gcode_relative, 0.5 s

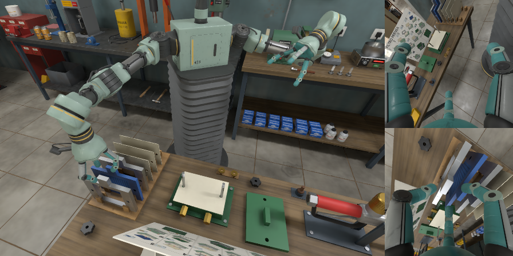R 568 -539 217, 2 3 -100, -79 61 0, 54, tips 0 -35 146, 31 17 147, -30 18 147. L 435 219 403, 14 -78 -61, -98 -18 0, 142, tips 0 82 147, 71 -41 147, -71 -41 147. Base. Camera 1038 -381 747, -72 24 -66, 32 95 0

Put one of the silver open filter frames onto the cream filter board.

T1 G91 G1 X-1.0 Y-0.6 Z-1.9 A0.1 B0.0 C0.1 S54.4
T2 G91 G1 X-0.4 Y0.1 Z0.1
